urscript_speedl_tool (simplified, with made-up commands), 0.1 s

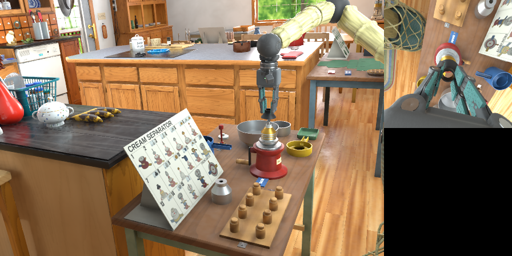R 264 399 1287, 0 100 0, -90 0 44, 25. Base. Camera 668, -2 34 94, 100 7 0

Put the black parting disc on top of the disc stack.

speedl(in_tool([-0.002, -0.001, 0.045, 0.00, 0.00, 0.00]), a=5)
rq_move(217)
set_base([0.000, 0.000, 0.00])
